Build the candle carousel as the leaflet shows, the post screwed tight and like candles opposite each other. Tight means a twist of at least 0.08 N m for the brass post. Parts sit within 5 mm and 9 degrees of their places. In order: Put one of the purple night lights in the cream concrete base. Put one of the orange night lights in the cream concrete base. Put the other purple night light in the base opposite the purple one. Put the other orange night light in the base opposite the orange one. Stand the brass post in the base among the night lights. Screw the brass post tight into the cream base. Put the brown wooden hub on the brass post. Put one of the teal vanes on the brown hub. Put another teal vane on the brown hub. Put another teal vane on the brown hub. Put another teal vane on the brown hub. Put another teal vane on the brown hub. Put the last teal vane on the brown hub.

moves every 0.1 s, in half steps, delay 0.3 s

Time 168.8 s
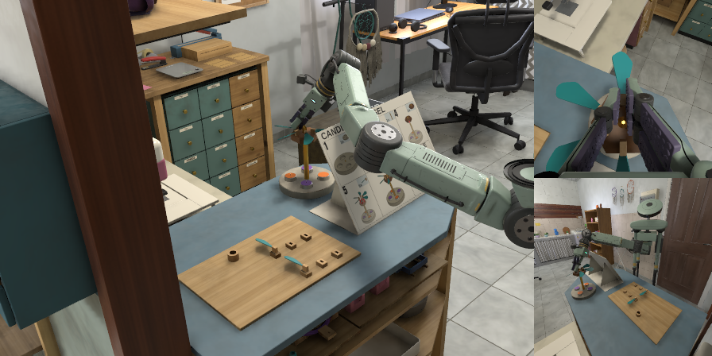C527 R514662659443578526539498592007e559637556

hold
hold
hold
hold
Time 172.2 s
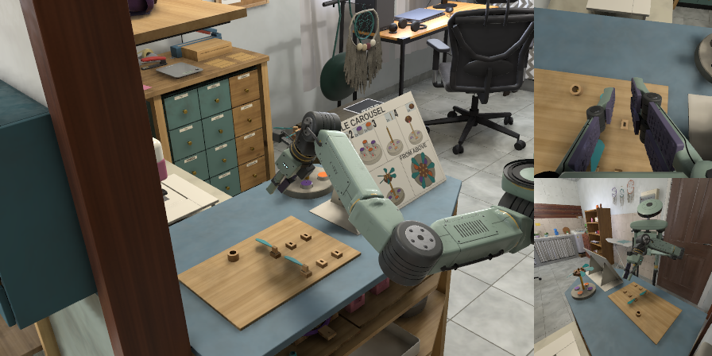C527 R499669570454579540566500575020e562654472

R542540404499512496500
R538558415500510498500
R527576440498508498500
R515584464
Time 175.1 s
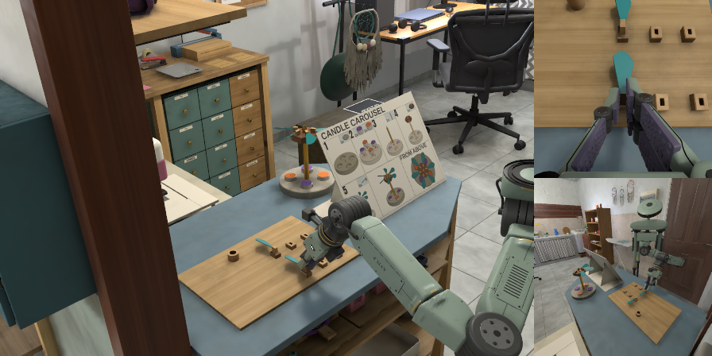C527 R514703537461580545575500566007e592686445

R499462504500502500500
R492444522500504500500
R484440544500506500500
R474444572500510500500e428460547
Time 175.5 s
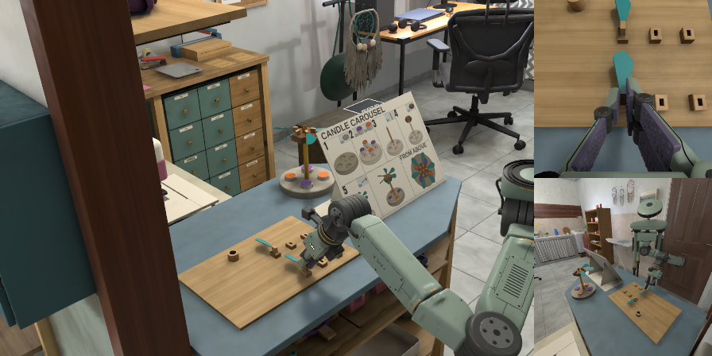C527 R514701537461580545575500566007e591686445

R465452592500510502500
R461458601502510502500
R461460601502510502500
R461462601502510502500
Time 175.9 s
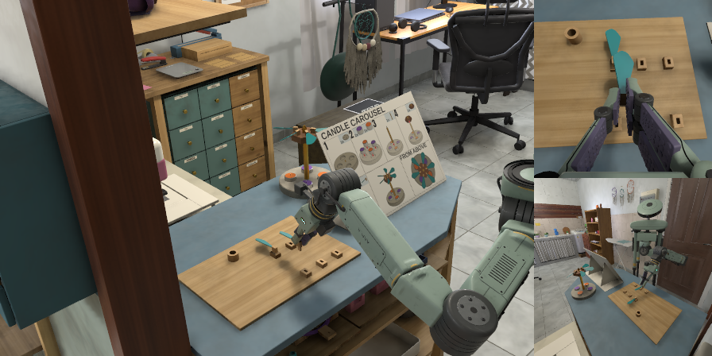C527 R510689548464581547579500561007e582677450

R461462603502510502500
R461464601503510504500
R459462604501510504500
R461462601500510502500
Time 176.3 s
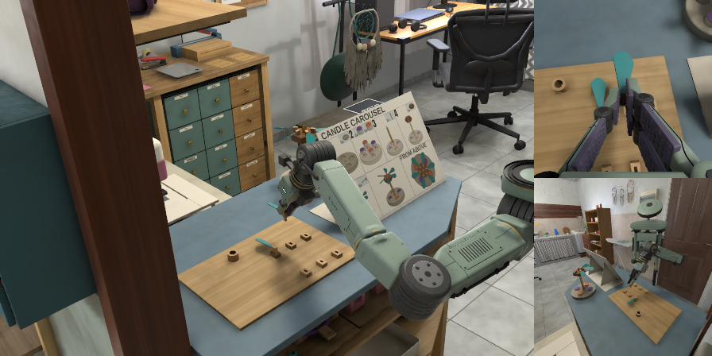C527 R501681570468580550583499555007e565669466

R462460605502512502500
R464462605502510502500
R466460607503510504500
R477460609503510504500
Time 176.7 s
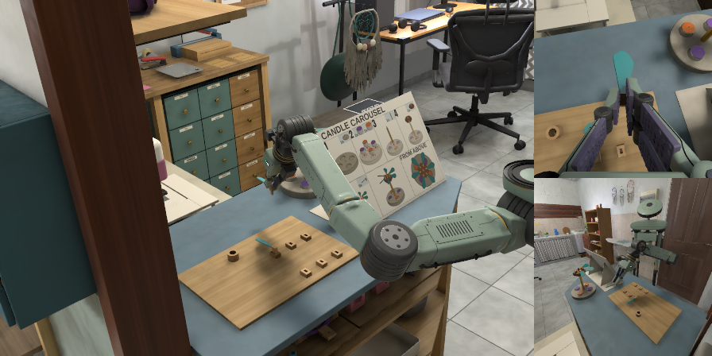C527 R493673591472580553588499548007e554661485

R487460609503512504500
R499460608500512502500
R513460606500510502500
R530462602500510502500
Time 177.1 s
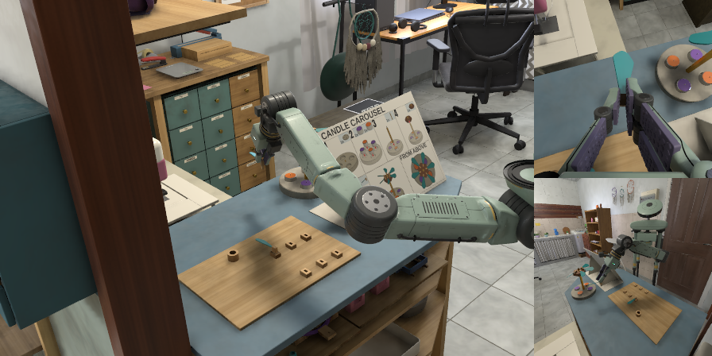C527 R487664617477579557592499539007e548652514

R544462601503512504500
R559466594502512502500
R572468586502512502500
R577470579502510502500
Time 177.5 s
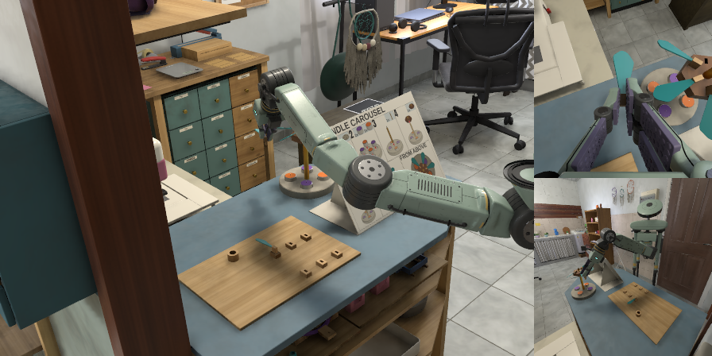C527 R493655638481579559595500531007e550645535

R583474579502510502500
R575494571500510500500
R565512563500510500500
R538528537
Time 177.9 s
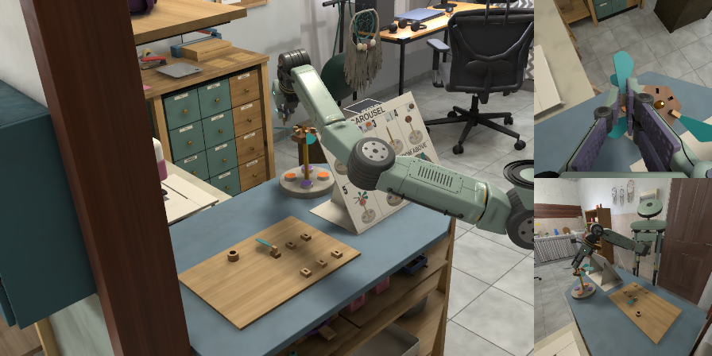C527 R506650654485578561597500525007e553642544

R518530517502502500500
R505522503
R500512500
R500506500
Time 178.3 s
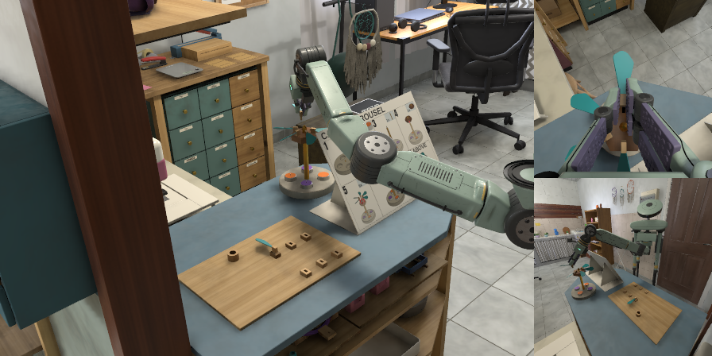C527 R518653665487578562598500520007e555643550

hold
hold
hold
R500502498
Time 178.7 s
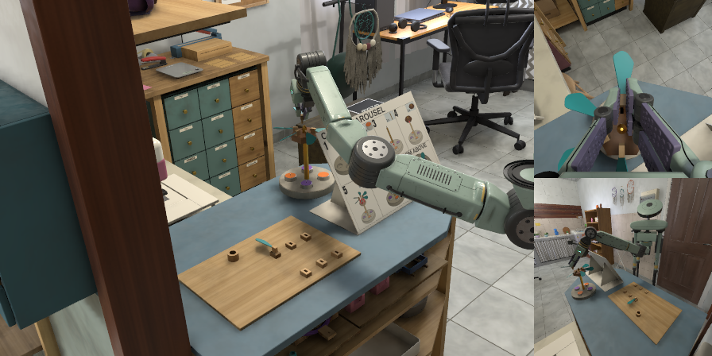C527 R518655665488578562598500520007e555644550

R499506494498498500500e496508499
R498510492
R501510494498498498500
R499512494
R501512494498496498500
R499512494
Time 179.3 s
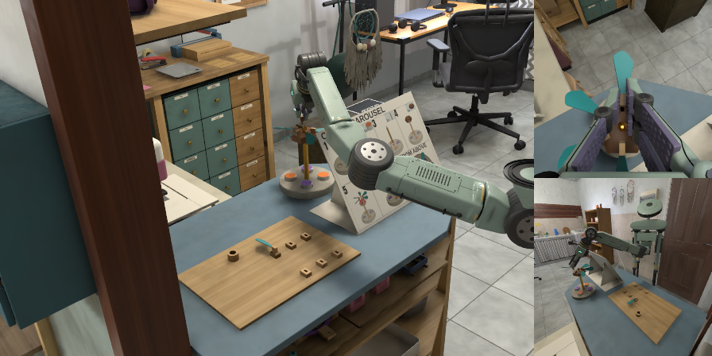C527 R518656664487578561598500520007e554646549

R502510498
R500510500
R500512500
R500512498
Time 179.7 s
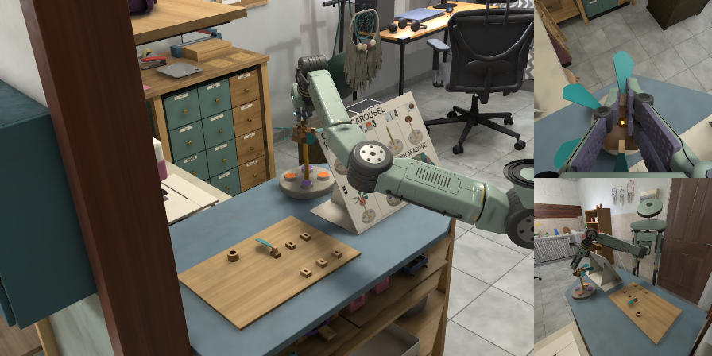C527 R518658663486579560597500522007e553646548

R500512500
R500508500
R500504500
hold
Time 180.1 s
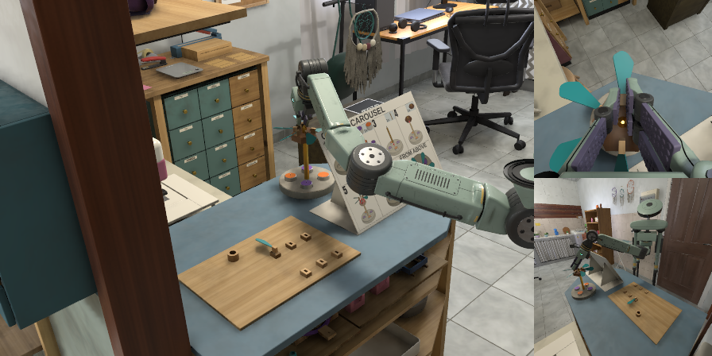C527 R518661663486579560597500523007e553648547

hold
R498500500500494500500
R498500498500486500500
R495500497500476500500
R493500497500468500500
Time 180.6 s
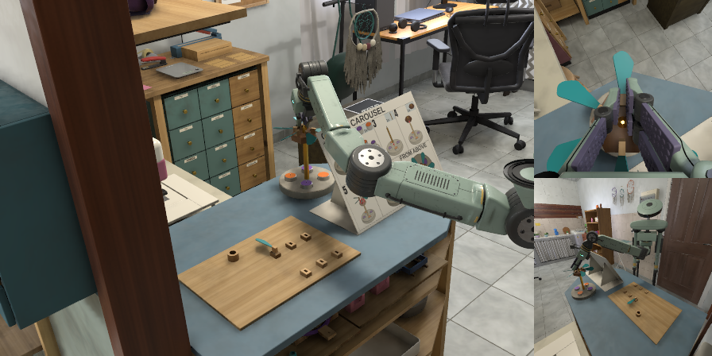C527 R518662663486579560597500522007e552648547

R493500497500464500500
R493500497500464500500
R493500497500464500500
R493500495498462500500
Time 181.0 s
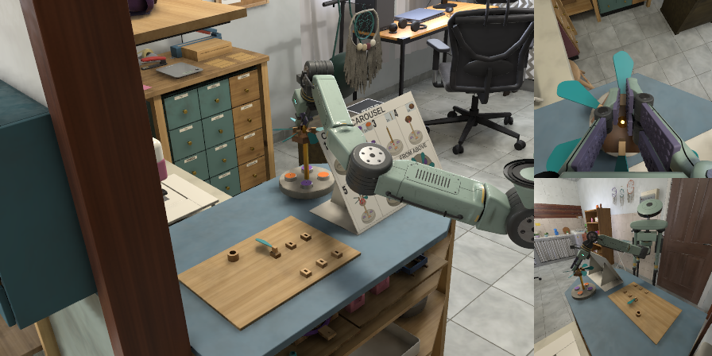C527 R517662662476579556591499541007e553645546

R495500495498462502500
R495498495500462502500
R495500495500462500500
R495500493500462500500
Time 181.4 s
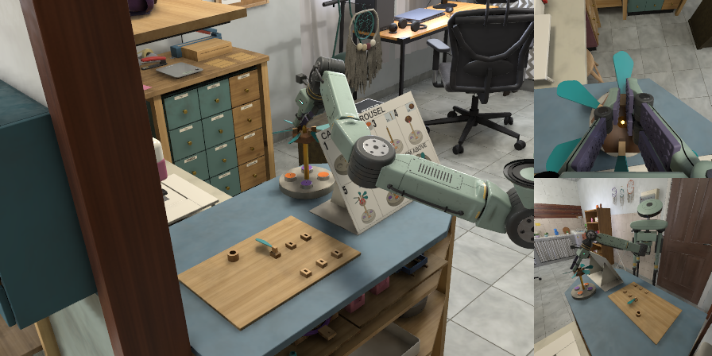C527 R516662662463579549580499561007e554642547

R495500493500462500500
R496500493500464500500
R497500495500464500500
R497500495500466500500
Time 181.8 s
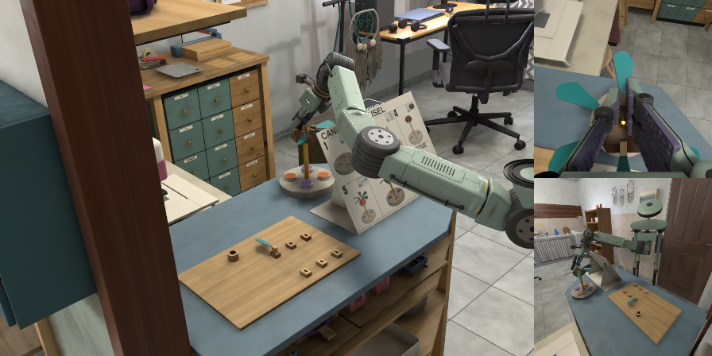C527 R514662660449579535557500582007e558637553

R497500496498476500500
R499500496498484500500
R500500498500490500500
R500500500
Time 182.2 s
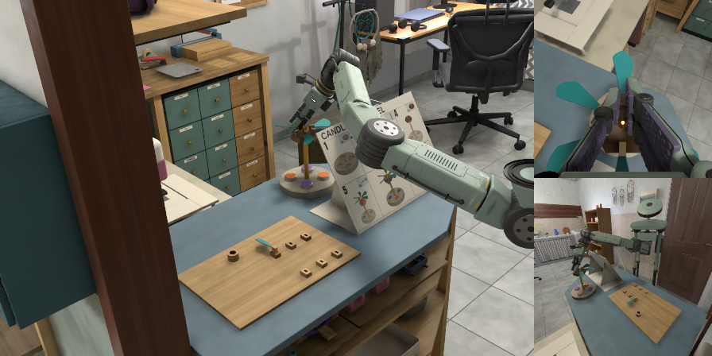C527 R514662659443579524538499593007e561636558

hold
hold
R500500500500500500510
R500500500500500500506
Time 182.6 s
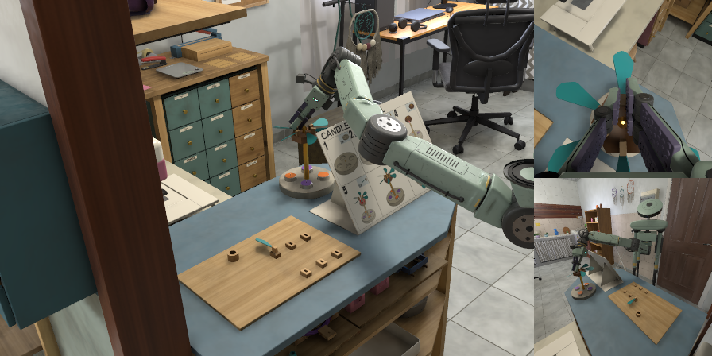C527 R513662659441579518530500596007e562635561

hold
hold
hold
hold
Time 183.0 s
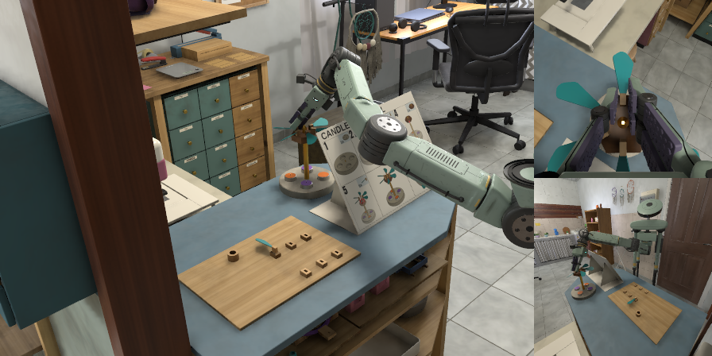C527 R513662659441579518530500595013e562635561

R500480500
R498458498500502500500
R494436491500506500500
R483434477500508500507
R462458450500512500500e477502454
R440492424500514500500e454524421
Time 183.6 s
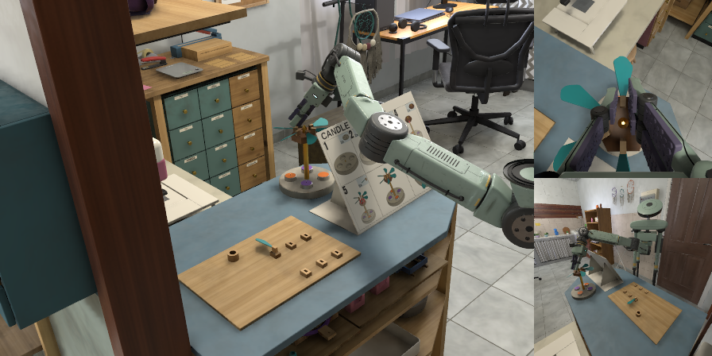C527 R513658659441579519530500595013e563634561

R429520410500516500500e448532402
R429528408500516500500
R435532409500516500500
R439532408500516500500
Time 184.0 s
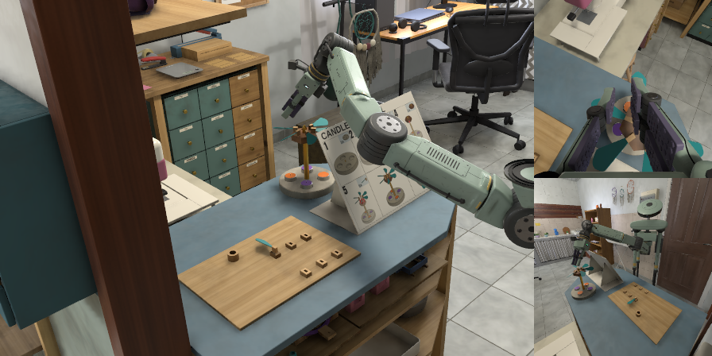C527 R506649649443579523538500593020e560633552

R446532403500514498500
R453534397500514498500
R467534392500516500500
R478532390500518500500
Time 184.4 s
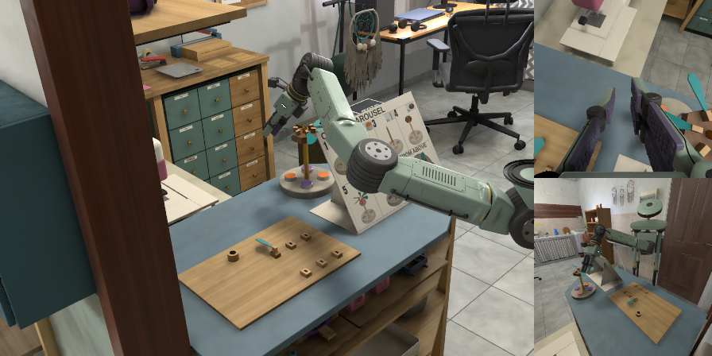C527 R491656627446579531549500587020e551641526

R491532392500516498500e509528390
R501532392498516498500
R512534387498516498500
R523534387500516498500
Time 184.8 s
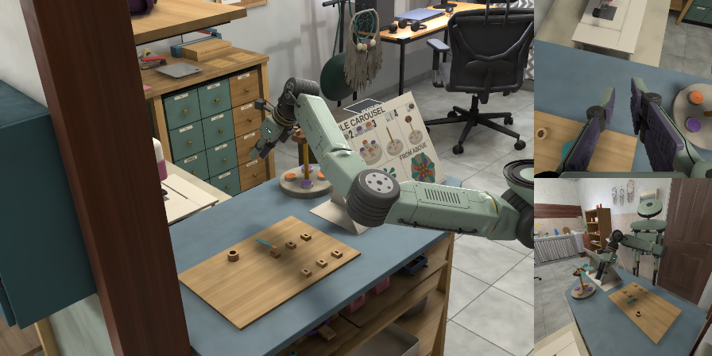C527 R485662608450579536558500581020e550647508

R526530393500514498500
R528534395500514498500
R527546401500514498500
R525564409500512498500
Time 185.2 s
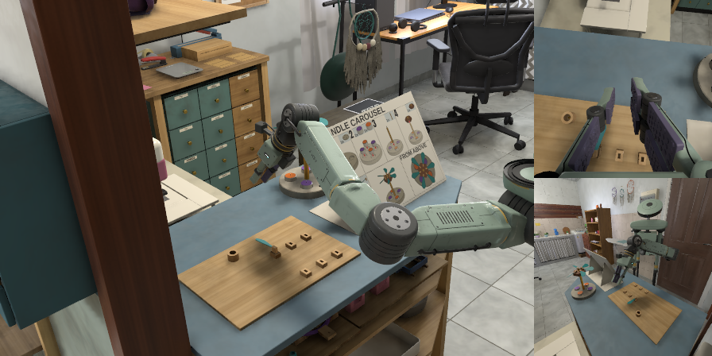C527 R488670582455579542568500573020e557656480

R518580435498510498500
R511586463
R503570485
R501550496
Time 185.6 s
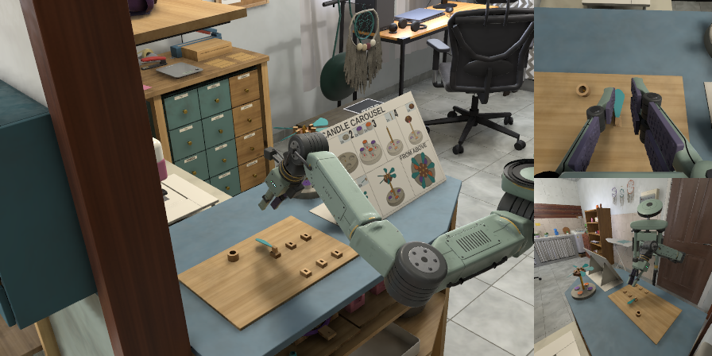C527 R493678564458579545574500568020e565665466

R500528500
R500514500
hold
R500502500
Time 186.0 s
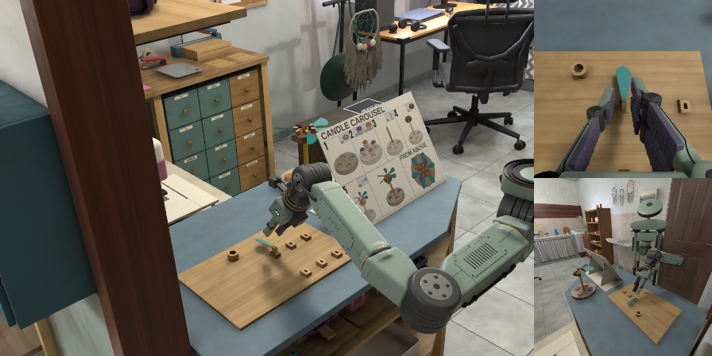C527 R495694559460579546575500566020e569674461

hold
hold
R502518502502502500500
R502534502
R500542502
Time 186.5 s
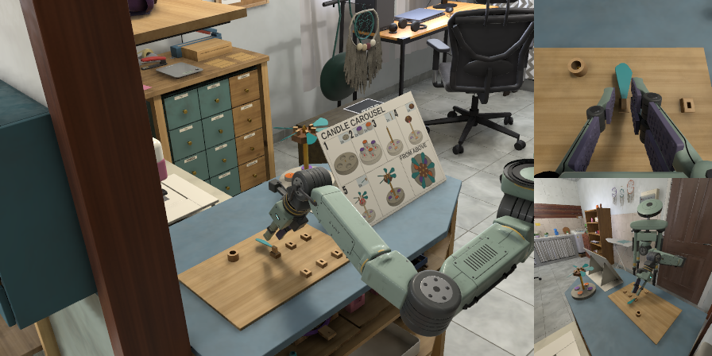C527 R494695559460579546575500566020e569675461

R500536500
R500522500
R500508500
R500500500
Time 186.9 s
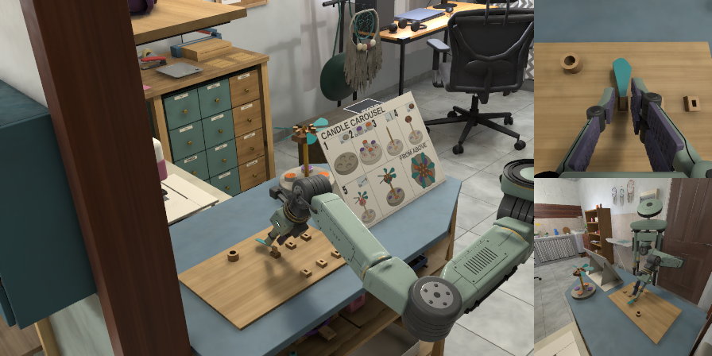C527 R495700559460579547576500565020e570678461

R500500500500500500480
hold
hold
hold
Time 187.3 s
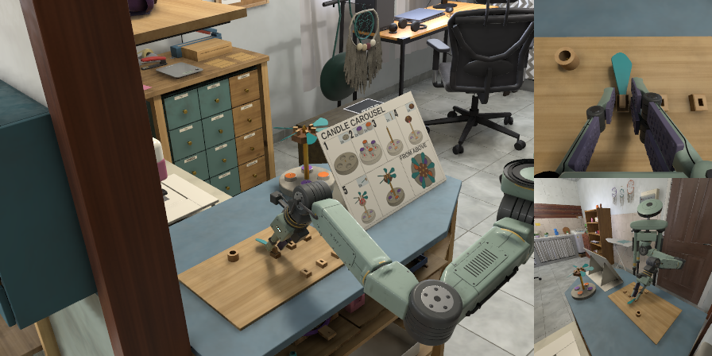C527 R495703559460579547576500565020e571680460

hold
hold
hold
hold
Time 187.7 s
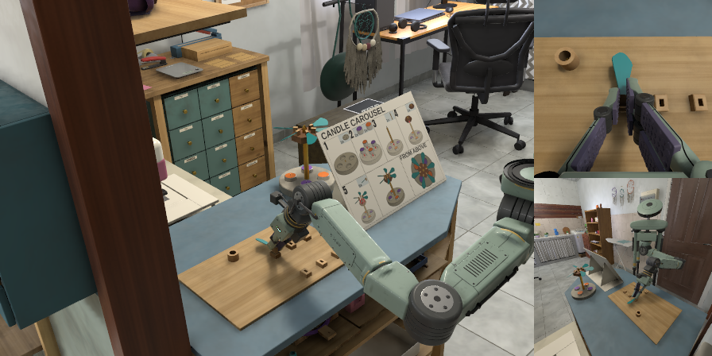C527 R495703559460579547576500565008e571680460

hold
hold
R500484498e496496503
R500464498e495484503
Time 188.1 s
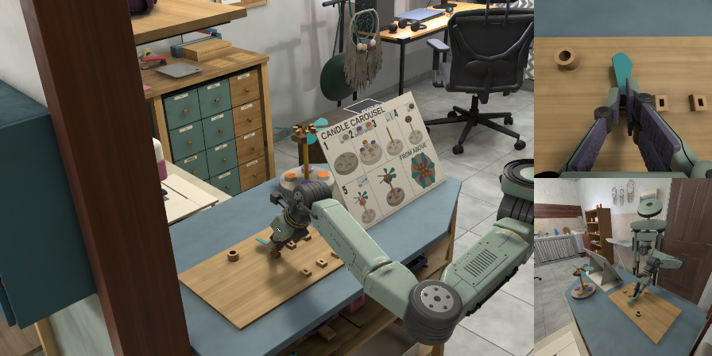C527 R495703559460579547576500565007e571680460

R500438500500502500500e491472506
R501420506500504500500
R500414529500508500500
R494416554500510500500
R492432581500512500500
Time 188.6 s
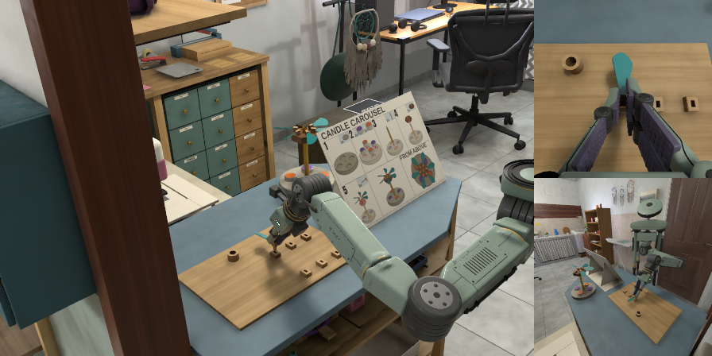C527 R495696559460579547576500565007e570677461

R490448596502512502500
R490460604502512502500
R488464606502510502500
R489466608500510502500
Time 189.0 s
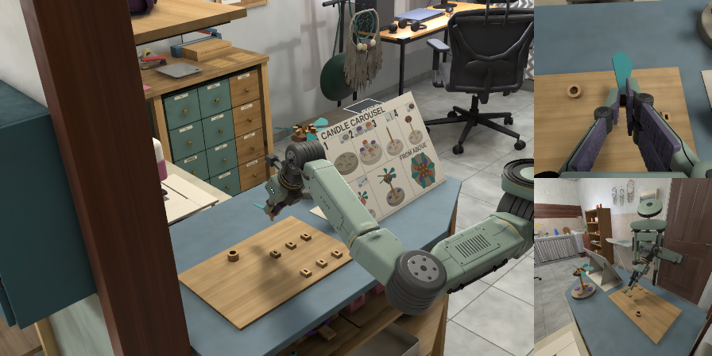C527 R494679569464579549580499560007e562666470

R488466606500512502500
R491464608502512502500
R492466604502510502500
R496466605503510504500
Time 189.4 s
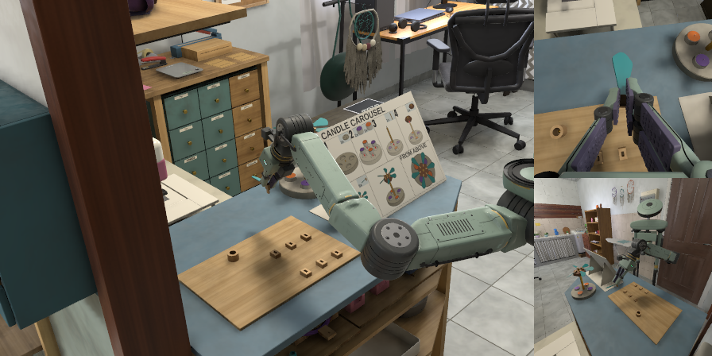C527 R491671591468579553585499553007e553659487

R499466606503512504500
R504466605502512502500
R513464606502512502500
R524464601500512502500
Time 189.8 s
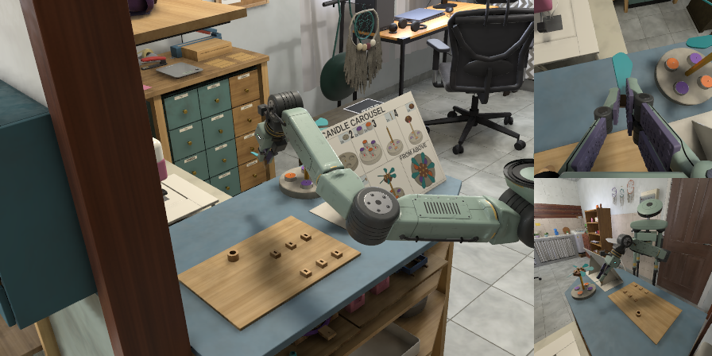C527 R490663616473578556590499544007e548651513

R536464601502512502500
R549466594502512502500
R561468584503512504500
R575468579502512502500
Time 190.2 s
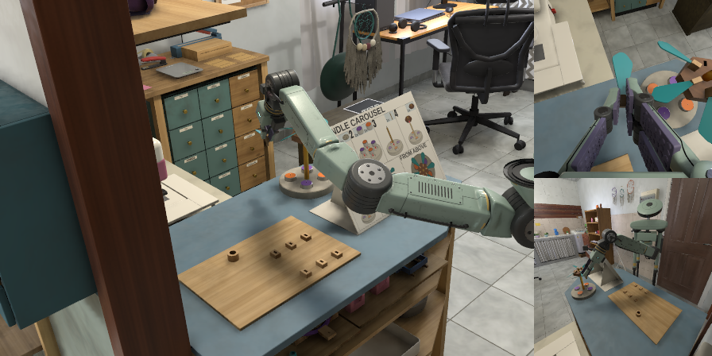C527 R493655638479578559594499535007e550645534

R581476572502512502500
R573498561500510500500e511504537
R561518551500508500500
R537528531
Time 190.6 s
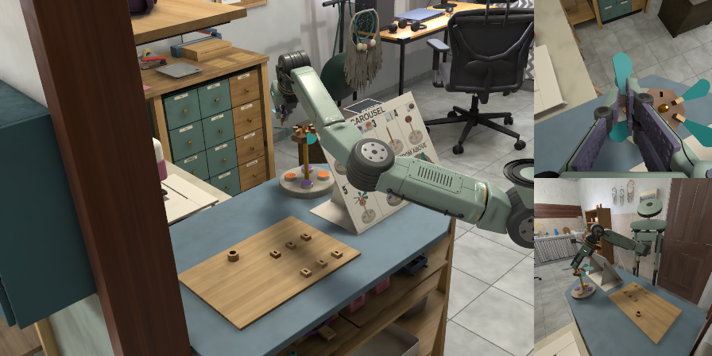C527 R507649656483577562596499527007e554641546

R517528513502502500500
R502520502
R498512500
R500506500
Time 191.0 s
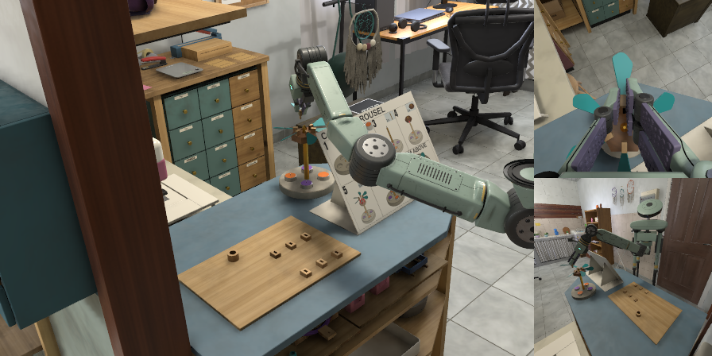C527 R517652665485577563597500523007e555643549

hold
hold
hold
hold
